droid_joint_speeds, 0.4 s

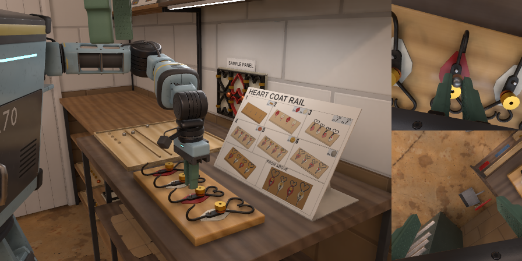R joints 147 57 -101 98 -60 113 -135, 380 -335 458, 0 0 -100, 0 100 0, 110. L joints 101 24 -107 93 89 -73 96, 464 97 72, 0 1 -100, -45 89 1, 15. Torso joints 503. Base. Camera 453 -714 457, 3 96 -29, 100 -4 -2

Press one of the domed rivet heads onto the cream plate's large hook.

[0.00, 0.00, 0.00, 0.00, 0.00, 0.00, 0.00, 0.00, -0.12, -0.51, 0.04, -0.66, 0.08, 0.00, -0.14, 0.93, 0.001, 0.000, 0.000, 0.000]
